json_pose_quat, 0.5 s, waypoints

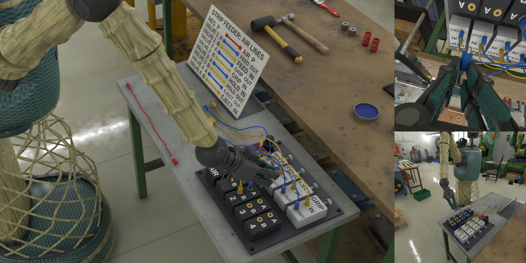R 793 -571 968, 75 11 -66, -17 99 -2, 13. Base. Camera 431 -1490 2052, 12 72 -69, 99 -16 0
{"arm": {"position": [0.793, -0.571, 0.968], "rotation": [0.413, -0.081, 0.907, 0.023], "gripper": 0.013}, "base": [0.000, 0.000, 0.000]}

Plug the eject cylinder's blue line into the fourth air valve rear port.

{"arm": {"position": [0.782, -0.592, 0.879], "rotation": [0.543, -0.118, 0.827, 0.085], "gripper": 0.000}}
